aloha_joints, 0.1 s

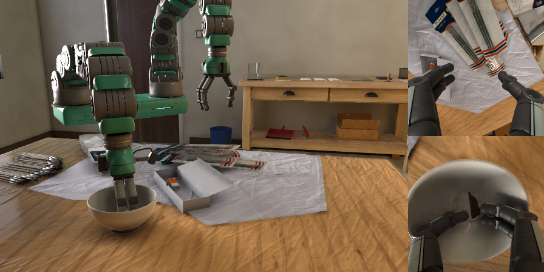R joints -9 31 10 -3 2 30 -1, 883 -298 733, 12 -1 -99, 98 -18 12, 19, tips 0 -21 130, 12 15 131, -12 16 131. L joints -31 12 18 17 -29 24 -72, 653 103 910, 0 0 -100, 1 100 0, 80, tips 0 50 146, 12 -48 146, -12 -48 147. Camera 1560 -514 1080, -82 51 -24, 53 85 -1
[-0.546, 0.209, 0.307, 0.302, -0.514, 0.418, -1.254, 0.64, 0.000, 0.050, 0.146, 0.012, -0.048, 0.146, -0.012, -0.048, 0.147, -0.149, 0.546, 0.174, -0.045, 0.036, 0.521, -0.017, 0.15, 0.000, -0.021, 0.130, 0.012, 0.015, 0.131, -0.012, 0.016, 0.131]

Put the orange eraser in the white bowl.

[-0.546, 0.209, 0.307, 0.302, -0.514, 0.418, -1.254, 0.64, 0.000, 0.049, 0.146, 0.012, -0.048, 0.146, -0.012, -0.048, 0.147, -0.161, 0.524, 0.177, -0.038, 0.014, 0.534, -0.015, 0.18, 0.000, -0.021, 0.130, 0.012, 0.018, 0.131, -0.012, 0.019, 0.131]
